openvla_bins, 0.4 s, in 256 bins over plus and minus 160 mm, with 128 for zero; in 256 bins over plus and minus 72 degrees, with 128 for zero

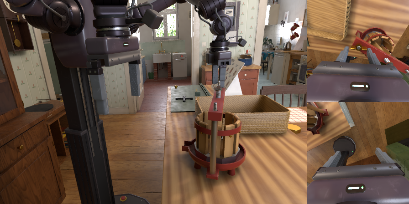R -67 -8 395, 6 95 31, -41 31 -86, 110. L 252 -76 738, 6 95 31, 4 31 -95, 58. Base. Camera 447, -6 -95 -31

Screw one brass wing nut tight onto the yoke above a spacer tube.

128 128 128 128 128 128 255 120 117 155 128 128 128 134 128 128 128
